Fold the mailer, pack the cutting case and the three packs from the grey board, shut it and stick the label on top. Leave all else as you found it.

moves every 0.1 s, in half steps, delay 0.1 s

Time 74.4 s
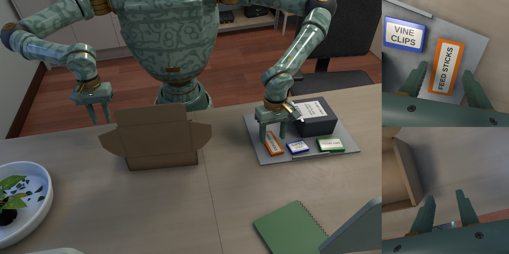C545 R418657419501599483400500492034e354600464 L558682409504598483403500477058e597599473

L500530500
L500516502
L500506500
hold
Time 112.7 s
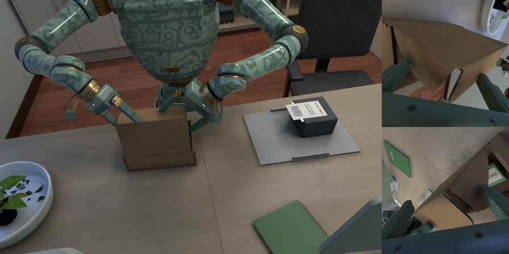C545 R450641396561576477439563548108e363609457 L481647404427568502432427502109e573615453

R509522494519502528500
R502508498506500511500
R498502502
hold
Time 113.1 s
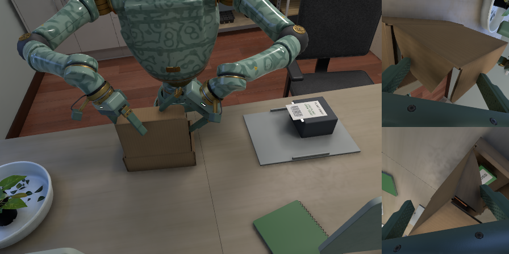C545 R451645394544589485432544558108e372603450 L481647405427568503432426503109e573615453

hold
hold
L498500500
R499504506501486496500 L498504502497506505500
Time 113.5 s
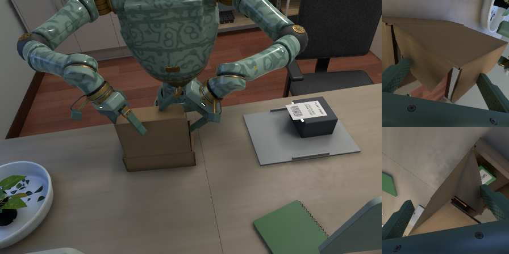C545 R451645394544589485431544558108e372603450 L481647405427568504432427503109e573615453

R496512518502460492500 L495512507493518517500
R497518526502452492500 L493518513489528516500
R500522529502462498500 L496520522485532505500
R503524527505476505500 L496522528482532496500
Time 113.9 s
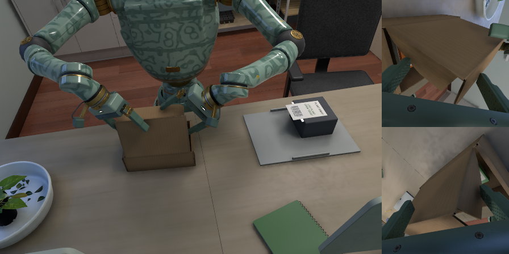C545 R450648398549587498421546540108e372606451 L480650407422562511440422517109e572619454

R505526525506484511500 L498524530481530492500
R506530522505490515500 L498528528480530488500
R505532517504494519500 L497530526478528485500
R501532515505498517500 L498530522479526484500
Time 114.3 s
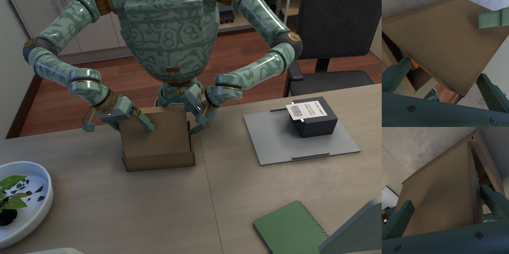C545 R451654403541591507413537532108e375607449 L480655412430569518441430540109e570620454

R500530510504502513500 L498532520479522484500
R500522508502502509500 L497524514482516486500
R501510504 L499512506
hold
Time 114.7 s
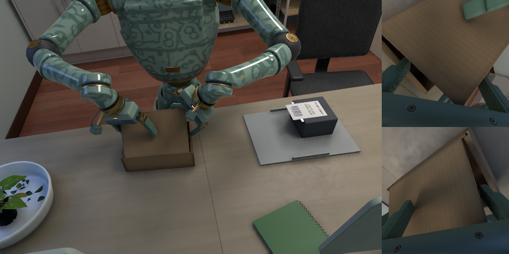C545 R451660405533594509410528533108e378608448 L480660416440578518442442557109e569620453

hold
R496500499500496502500 L499502504491484496500
R493500496501490504500 L498504508481468492500
R493500496501488506500 L498502512477462491500
